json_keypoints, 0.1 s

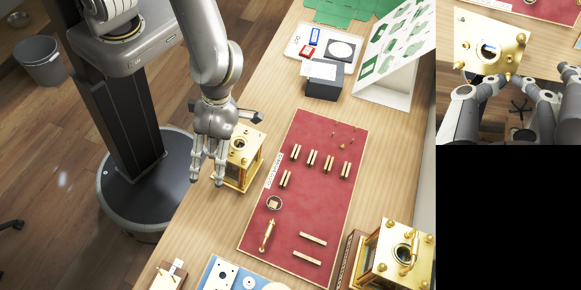R 473 -53 168, 0 1 -100, 43 -90 0, 8, tips 0 -16 175, 30 97 175, 0 15 178, -30 103 174. Base. Camera 799 -410 885, -38 41 -83, 75 66 -1
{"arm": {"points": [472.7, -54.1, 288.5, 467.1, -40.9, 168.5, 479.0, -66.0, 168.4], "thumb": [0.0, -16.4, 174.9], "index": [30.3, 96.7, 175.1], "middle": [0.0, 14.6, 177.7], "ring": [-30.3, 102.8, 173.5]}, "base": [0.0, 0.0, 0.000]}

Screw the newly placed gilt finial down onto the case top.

{"arm": {"points": [472.9, -52.5, 287.3, 472.7, -42.5, 167.3, 472.5, -62.5, 167.3], "thumb": [0.0, 0.1, 167.4], "index": [30.3, 94.1, 176.2], "middle": [0.0, -13.1, 164.5], "ring": [-30.3, 107.7, 170.2]}, "base": [-0.1, 0.0, 0.000]}
